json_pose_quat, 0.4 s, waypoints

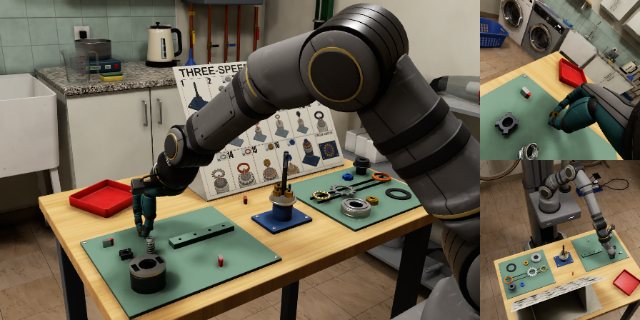R 565 199 13, 0 15 -99, 100 0 0, 3, tips 13 29 104, 13 52 105, 6 36 59. Base. Camera -116 465 422, 77 -54 -36, -56 -83 3
{"arm": {"position": [0.565, 0.199, 0.013], "rotation": [0.054, -0.704, -0.706, -0.055], "gripper": 0.003, "thumb": [0.013, 0.029, 0.104], "index": [0.013, 0.052, 0.105], "middle": [0.006, 0.036, 0.059]}, "base": [0.000, 0.000, 0.000]}

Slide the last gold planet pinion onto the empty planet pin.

{"arm": {"position": [0.564, 0.197, 0.018], "gripper": 0.000, "thumb": [0.013, 0.035, 0.103], "index": [0.014, 0.045, 0.103], "middle": [0.006, 0.036, 0.056]}}
